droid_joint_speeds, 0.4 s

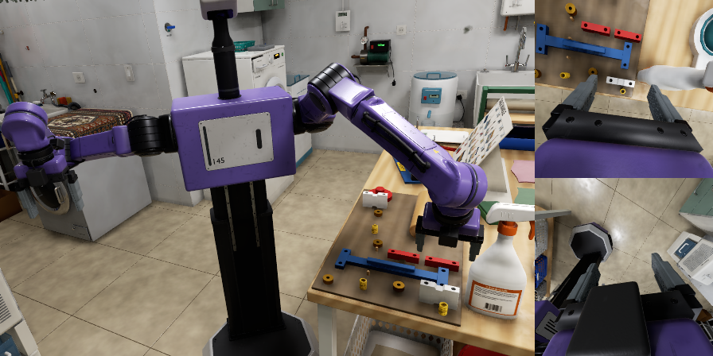R joints 115 118 96 132 -5 -164 91, 259 -461 270, 0 0 -100, 0 -100 0, 94. L joints 121 -10 -30 66 40 -92 -27, 552 374 168, -33 25 -91, 61 80 0, 89. Torso joints 803. Base. Camera 1128 -84 661, -90 14 -42, 19 98 -9

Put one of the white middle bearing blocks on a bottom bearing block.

[0.00, 0.00, 0.00, 0.00, 0.00, 0.00, 0.00, 0.00, -0.21, 0.03, 0.04, -0.05, -0.06, 0.20, -0.01, 0.06, 0.000, 0.000, 0.000, 0.000]
